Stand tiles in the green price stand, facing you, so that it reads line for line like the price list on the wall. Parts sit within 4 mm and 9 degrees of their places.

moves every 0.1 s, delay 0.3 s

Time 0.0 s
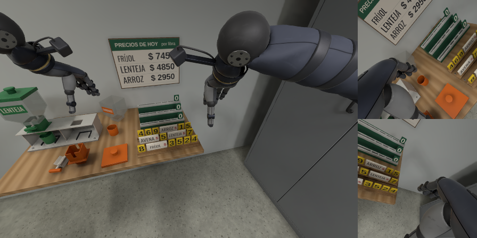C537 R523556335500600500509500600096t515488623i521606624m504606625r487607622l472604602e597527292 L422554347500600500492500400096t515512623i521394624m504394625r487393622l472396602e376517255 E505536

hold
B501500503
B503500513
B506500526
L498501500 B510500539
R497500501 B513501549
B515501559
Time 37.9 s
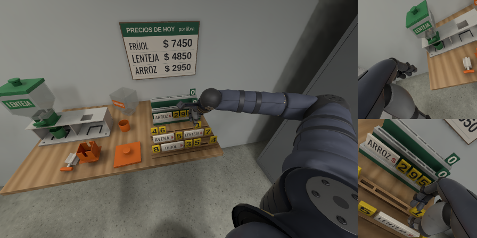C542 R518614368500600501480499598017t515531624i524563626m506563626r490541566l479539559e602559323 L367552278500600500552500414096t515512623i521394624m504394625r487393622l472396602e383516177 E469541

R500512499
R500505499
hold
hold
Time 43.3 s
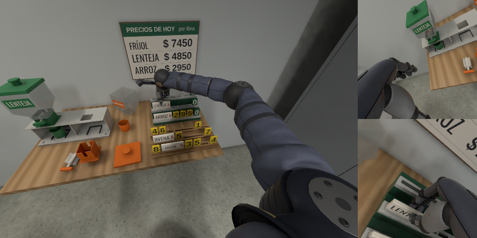C542 R473609410497600502485498599003t514536624i524553626m506555625r490543556l478542551e549559344 L367552278500600500552500414096t515512623i521394624m504394625r487393622l472396602e383515177 E469541

R500500500t501508497i498495498m500496498
Rt501500500i500499500m500499500
Rt500499500i500502500m500502500
Rt500498500i500503500m500503500
Rt500497500i500504500m500504500
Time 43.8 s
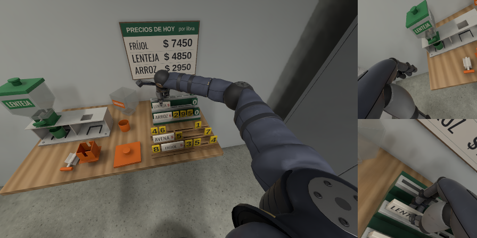C542 R473609410497600502485498599005t514535624i524554626m506555625r490543556l478542551e549559344 L367552278500600500552500414096t515512623i521394624m504394625r487393622l472396602e383515177 E469541

Rt500495500i500509500m500506500r500499502l500499501
Rt501497500i500507500r500500504l501498505
Rt501499500i500504499r500499504l500499504
Rl501498504
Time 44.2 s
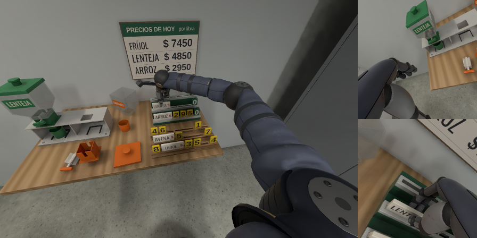C542 R473609410497600502485498599013t514531625i524559626m506560625r490543557l478541551e549559344 L367552278500600500552500414096t515512623i521394624m504394625r487393622l472396602e383515177 E469541

Rr500497504l501499504
R500495500r500498504l501500504
R500487499
R499480491r500500502
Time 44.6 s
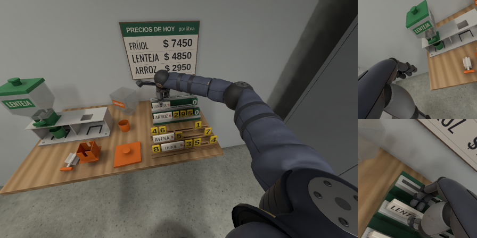C542 R473609410497600502485498599018t515530625i524563625m506563625r490541562l479539556e549559344 L367552278500600500552500414096t515512623i521394624m504394625r487393622l472396602e383515177 E469541

R497478478r500500502l500500501
R495486465
R493501455499498499500
R492512450499497498500
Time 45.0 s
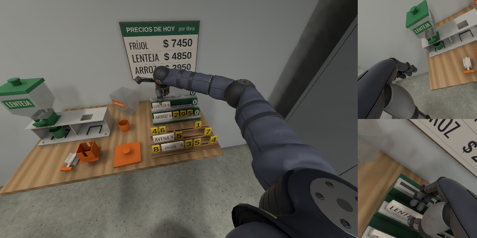C542 R473602405497600502485498599018t515530625i524563625m506563625r490540565l479539559e551556344 L367552278500600500552500414096t515512623i521394624m504394625r487393622l472396602e383515177 E469541

R491516448499497499500
R492519451498497499500
R493523456498497499500
R495527466
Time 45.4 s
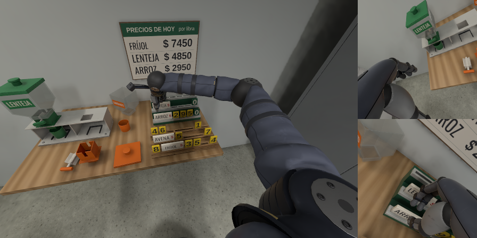C542 R469605385498600502482498598018t515530625i524563625m506563625r490540566l479539560e555557344 L367552278500600500552500414096t515512623i521394624m504394625r487393622l472396602e383515177 E469541

R497530480499499499500
R499528492
R500521498
R500512500
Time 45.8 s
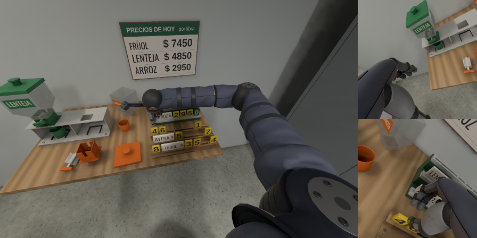C542 R467616371500600500480500598018t515530625i524563625m506563625r490540566l479539560e554561344 L367552278500600500552500414096t515512623i521394624m504394625r487393622l472396602e383515177 E469541

R500505500
hold
hold
Rt500505500i500497500m500496500
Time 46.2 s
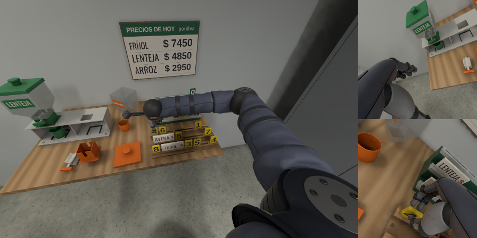C542 R467622370500600500479500598018t515530625i524563625m506563625r490540566l479539560e553564344 L367552278500600500552500414096t515512623i521394624m504394625r487393622l472396602e383515177 E469541

Rt500506500i500496500m500495500
Rt500506500i499496500m500495500
Rt500506500i499495500m500495500
Rt500505500i500496500m500495500
Rt500500499i500495500m500500499
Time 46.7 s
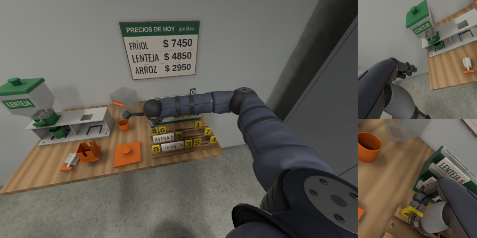C542 R467622370500600500479500598008t515536625i524560625m506558625r490540566l479539560e553564344 L367552278500600500552500414096t515512623i521394624m504394625r487393622l472396602e383515177 E469541

Rt500506497i500499499m500498498
Rt501513495i499497498m500495497r500501498l500500498
Rt502518494i499495498m500492497r500500497l501500497
Ri498493498r500500497
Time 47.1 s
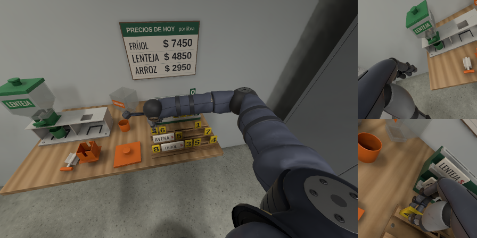C542 R467622370500600500479500598005t515536625i524556626m506557625r490540566l479539560e553564344 L367552278500600500552500414096t515512623i521394624m504394625r487393622l472396602e383515177 E469541

R500498500i498492497r500500497l501501497
R500490500m499491496r500500497
R500480500r500500497l500500498
R500465500r500500497l500500498
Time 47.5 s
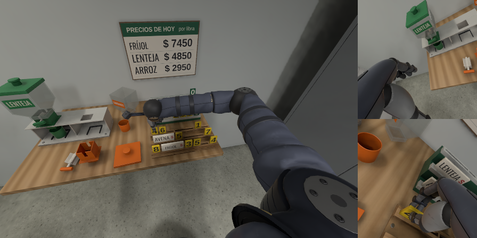C542 R467622370500600500479500598003t515539624i523557625m507557625r490540563l479540556e553564344 L367552278500600500552500414096t515512623i521394624m504394625r487393622l472396602e383515177 E469541

R501454502
R507451511r500501497l500501498
R514455522500500500500
R521466534501500500500
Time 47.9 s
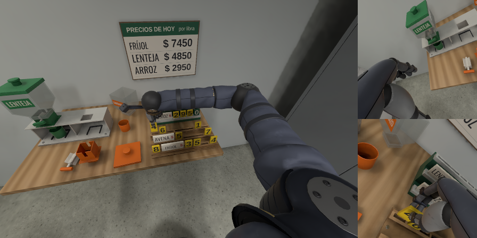C542 R468606371500600500479500598003t515539624i523557625m506556625r490540559l479540553e554558344 L367552278500600500552500414096t515512623i521394624m504394625r487393622l472396602e383515177 E469541

R525478543r500501499l500501499
R528485547
R528485548
R528485547501500501500r499501499l500500499
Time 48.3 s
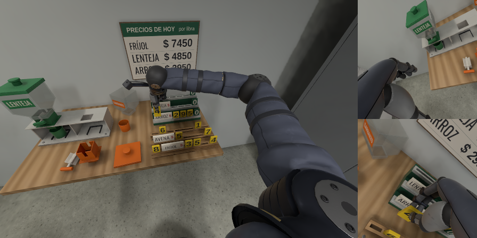C542 R475594384500600501479499598003t515539624i523557625m506556625r490541557l478541552e560552343 L367552278500600500552500414096t515512623i521394624m504394625r487393622l472396602e383515177 E469541

R527488546
R524504541502500500500
R519521533
R512532519
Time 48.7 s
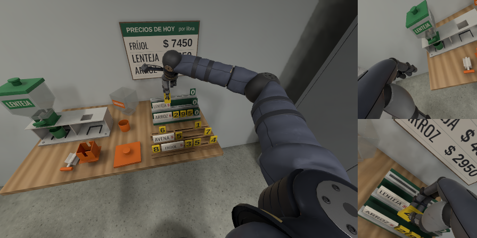C542 R488588407499600501479499598003t515539624i523557625m506556625r490542556l478542551e564551342 L367552278500600500552500414096t515512623i521394624m504394625r487393622l472396602e383515177 E469541

R504534507e502511500
R500527500e501506500
R500518499e501504500
R500509499e501504500
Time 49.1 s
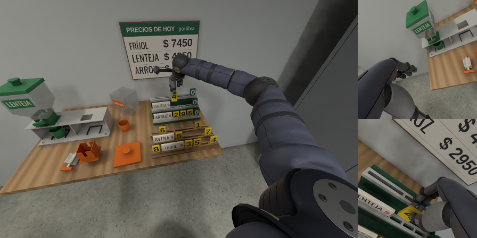C542 R492599414500600502479498598003t515539624i523557625m506556625r490542556l478542551e564555342 L367552278500600500552500414096t515512623i521394624m504394625r487393622l472396602e383515177 E469541

hold
hold
hold
R500500500500499500500
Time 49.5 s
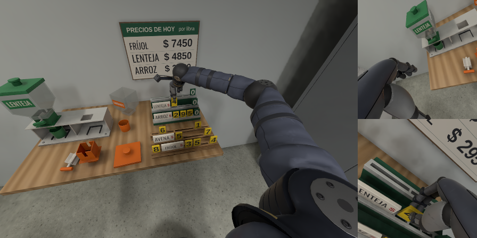C542 R492604413499600503479497598003t515539624i523557625m506556625r490542556l478542551e565557342 L367552278500600500552500414096t515512623i521394624m504394625r487393622l472396602e383515177 E469541

R501501500500496500500
R501503500500496501500
R501504499
R500505499500499500500
R500505500
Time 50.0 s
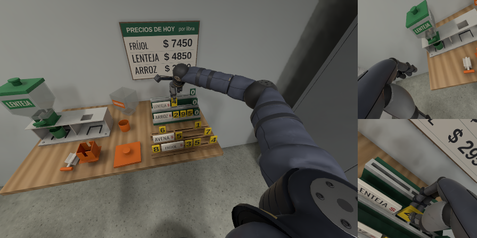C542 R492605414499600503475497597003t515539624i523557625m506556625r490542556l478542551e566557342 L367552278500600500552500414096t515512623i521394624m504394625r487393622l472396602e383515177 E469541

R499506500
R499506500
R500506500
R500506500
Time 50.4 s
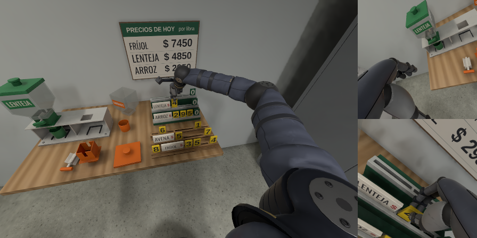C542 R492607413499600503475497597003t515539624i523557625m506556625r490542556l478542551e566558342 L367552278500600500552500414096t515512623i521394624m504394625r487393622l472396602e383515177 E469541

R500504500
R500502500
hold
hold
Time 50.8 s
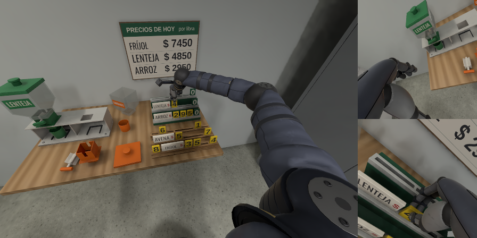C542 R492609413499600502475497597003t515539624i523557625m506556625r490542556l478542551e565559342 L367552278500600500552500414096t515512623i521394624m504394625r487393622l472396602e383515177 E469541

Rt500508498i500496499m500496498
Rt499500500i500499500m500499500
Rt500499500i500502500m500502500
Rt500498500i499503500m500503500
Rt500497500i500504500m500504500
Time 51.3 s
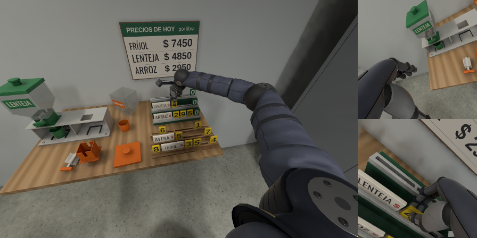C542 R492609413499600503475497597004t515538625i524557625m506556625r490542556l478542551e565559342 L367552278500600500552500414096t515512623i521394624m504394625r487393622l472396602e383515177 E469541

Rt500495500i500505500m500505500r500499502l500499501
Ri500502500r501497503l501498505
Ri500501500m500502500r500499506l501499504
Rr500500504l501498504
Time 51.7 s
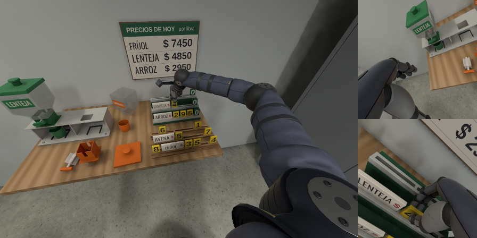C542 R492610413499600503475497597011t515535625i523561625m506560626r490542556l478542551e565559342 L367552278500600500552500414096t515512623i521394624m504394625r487393622l472396602e383515177 E469541

Rt500499500r500500503l501499504
R500495499r500500502l500500504
R500487499r500500502
R498479492r500500502
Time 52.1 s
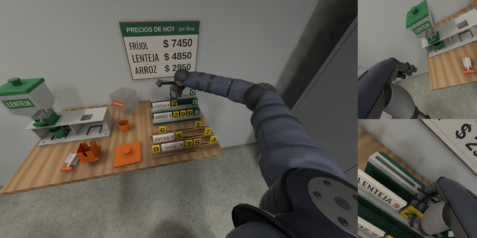C542 R492610413499600503475497597017t515531625i523563625m506563625r490540562l479539557e565559342 L367552278500600500552500414096t515512623i521394624m504394625r487393622l472396602e383515177 E469541

R495475480r500500502
R491481467r500500502
R488495456500501500500
R486505451499501500500
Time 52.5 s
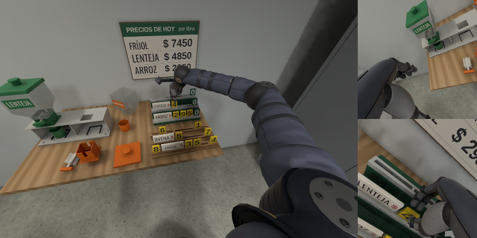C542 R492604411499600503475497597017t515531625i523563625m506563625r490540564l478539559e567556341 L367552278500600500552500414096t515512623i521394624m504394625r487393622l472396602e383515177 E469541

R486509449
R486509449499501499500
R486509449499502499500
R486508449
